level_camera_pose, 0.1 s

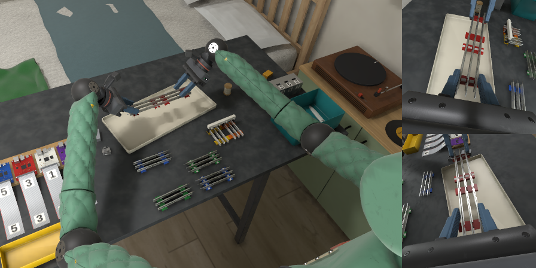R -15 941 1024, -63 68 -38, -52 0 86, 38. L -186 942 922, 63 68 39, 52 1 -85, 38. Camera 1058, 5 76 65, 100 -7 0
R496735506437568462448500586038 L454735480563568539552501415038

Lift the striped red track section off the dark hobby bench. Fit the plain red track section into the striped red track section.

R497735506436567461448500586000 L455736481563567539552500415028
